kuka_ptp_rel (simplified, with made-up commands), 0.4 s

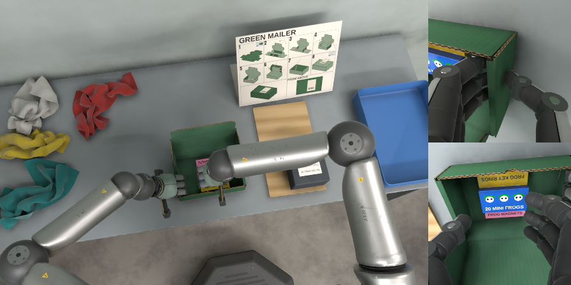R joints 104 4 -110 99 -69 3 95, 488 41 140, 14 1 -99, -1 100 1, 63, tips 0 -45 145, 23 37 146, 0 37 147, -23 37 147. L joints 87 55 -110 112 -48 -3 52, 493 176 55, 13 -37 -92, 5 93 -37, 5, tips 0 13 144, 23 -9 147, 0 -10 146, -23 -9 146. Torso joints 749. Base. Camera 218 104 1302, 31 -6 -95, -17 -99 0

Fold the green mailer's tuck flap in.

R: PTP_REL {A1 -0.04, A2 0.05, A3 -0.24, A4 -1.63, A5 0.14, A6 0.46, A7 -1.59}
R: GRIP(52.0)
R: SET_thumb({thumb_x 0.0, thumb_y 5.3, thumb_z -0.3})
R: SET_index({index_x 0.0, index_y -1.3, index_z -0.2})
R: SET_middle({middle_x 0.0, middle_y -0.8, middle_z -0.2})
R: SET_ring({ring_x 0.0, ring_y -0.6, ring_z -0.2})
L: PTP_REL {A1 -0.03, A2 -1.08, A3 0.38, A4 -1.85, A5 -0.17, A6 0.87, A7 -0.32}
L: GRIP(0.0)
SET_base({forward -8.2, left 0.0, turn_left 0.09})
